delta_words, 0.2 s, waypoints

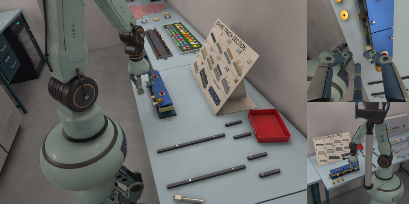R -122 563 800, 0 100 1, 83 0 -55, 32, tips 0 -24 146, 21 12 147, -21 12 147. Base. Camera 677, -8 63 77, 99 13 0

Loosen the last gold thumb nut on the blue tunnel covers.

R right 7 up 11 near 16 cw 25 close 1t500500500i500500500m499501499 B500500500
